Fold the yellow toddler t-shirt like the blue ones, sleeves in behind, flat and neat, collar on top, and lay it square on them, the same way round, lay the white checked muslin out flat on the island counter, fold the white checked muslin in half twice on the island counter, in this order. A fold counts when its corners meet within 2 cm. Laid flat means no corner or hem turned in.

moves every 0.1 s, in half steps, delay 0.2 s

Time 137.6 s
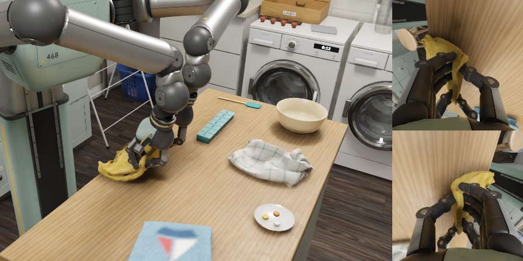C530 R477661480473594521411467532007t500490643i523511645m500514646r477511645e429558444 L486660505466594502588533465007t500510643i523490646m500486646r477489646e530573574

R499454494495504490500 L502456494498504489500e485446493
R498452492495506490500 L503452492496506488500t500494498r500503499e486450496
R499450490496508488500 L503448488495508490500e486458496
R500448488495510490500 L504446486495508490500e482450495
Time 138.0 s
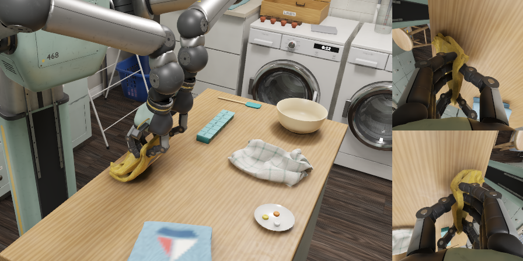C530 R477652479481596518410475535006t500490643i523511645m500513646r477511645e424552442 L487651504473596500589525462006t500510643i523490646m500486646r477489646e527563574

R500444486495510490500 L506444483495508490500i500502499e476442494
R498444484495508490500i500499500 L509444479495508490500e477450492
R499448483495508490500 L507448478495508490500e479462489
R500452481495508490500 L508450477493506488500e480466487
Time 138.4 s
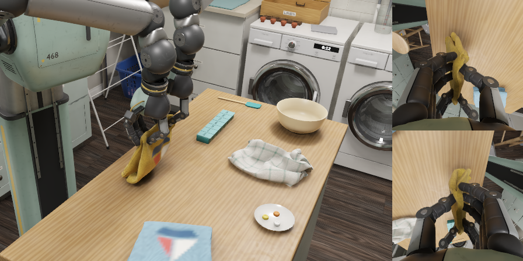C530 R478640476490598515411484542006t500490643i523511645m500513646r477511645e416545440 L489639501481598497588516456006t500510643i523490645m500486646r477490646e523552573

R500456478495510490500 L509454475494506487500e475460486
R499460480495510490500 L509462475496508488500e469456485
R499468480493508488500 L510468473495508490500e474464485
R500476478493508488500 L510474473495508490500e481476485
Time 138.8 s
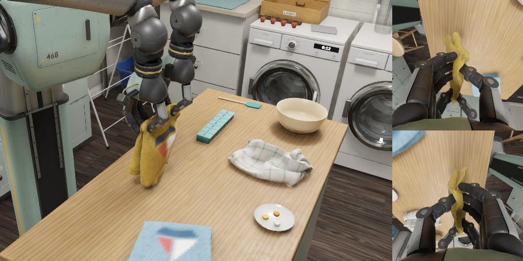C530 R479630471499599512413493549006t500490643i523511645m500513646r477511645e409541438 L492629495489599494587506451006t500510643i523490645m500486646r477490646e517543571

R502482478494512491500 L510482473492512490500
R501488477494516491500 L512488470492514490500
R502490475492518490500 L513490468491514492500
R501490472491518492500 L511490464491516492500
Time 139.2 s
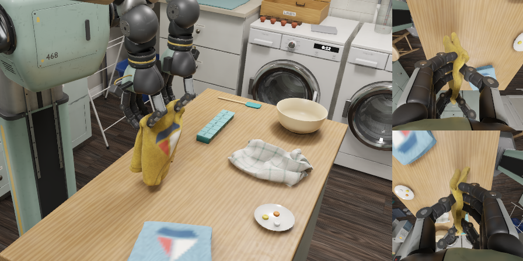C530 R479625466507600507417502556006t500490643i523511645m500513646r477511645e404539436 L494624488496599490583497444006t500510643i523490645m500486646r477490646e514539568

R500488471491516492500 L512490460491516492500
R499490468491516492500 L513490458491516492500
R500492467491518492500 L511492457491516492500
R501492465491518492500 L510492454491516492500
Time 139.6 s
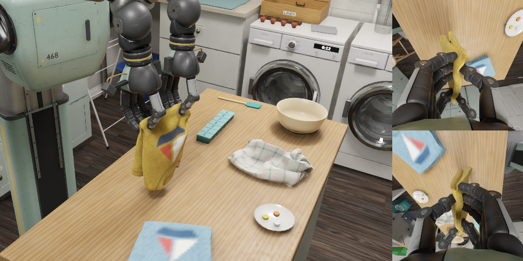C530 R480623459514599499425511566006t500490643i523511645m500513646r477511645e400538435 L498622480500599484575489435006t500510643i523490645m500486646r477490646e512538564

R499490464491518492500 L513492451491516492500
R499492464491516492500 L513492451492516490500
R499492464491516492500 L511492450491514492500
R501492462491518492500 L512492448489516491500
